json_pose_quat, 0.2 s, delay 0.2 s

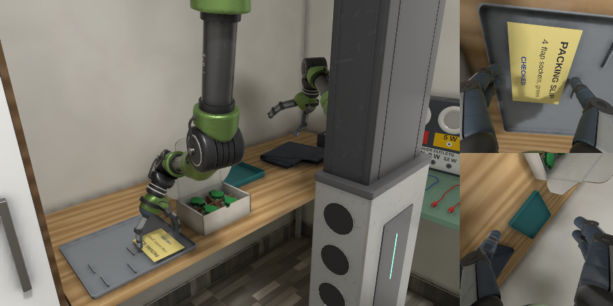R 426 -351 291, 53 41 -74, 37 68 64, 118, tips 0 -68 146, 12 67 147, -12 67 147. L 442 218 38, 0 -2 -100, 1 100 -2, 111, tips 0 65 145, 12 -63 147, -12 -63 147. Base. Camera -424 635 653, 72 -60 -35, -65 -76 -3
{"right": {"position": [0.426, -0.351, 0.291], "rotation": [0.207, 0.276, 0.891, 0.293], "gripper": 0.118, "thumb": [0.000, -0.068, 0.146], "index": [0.012, 0.067, 0.147], "middle": [-0.012, 0.067, 0.147]}, "left": {"position": [0.442, 0.218, 0.038], "rotation": [0.001, -0.005, -1.000, 0.009], "gripper": 0.111, "thumb": [0.000, 0.065, 0.145], "index": [0.012, -0.063, 0.147], "middle": [-0.012, -0.063, 0.147]}, "base": [0.000, 0.000, 0.000]}

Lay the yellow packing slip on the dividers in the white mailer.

{"right": {"gripper": 0.117, "index": [0.012, 0.066, 0.147], "middle": [-0.012, 0.066, 0.147]}, "left": {"position": [0.443, 0.220, 0.032], "rotation": [0.000, -0.004, -1.000, 0.007], "index": [0.012, -0.064, 0.147], "middle": [-0.012, -0.064, 0.147]}}
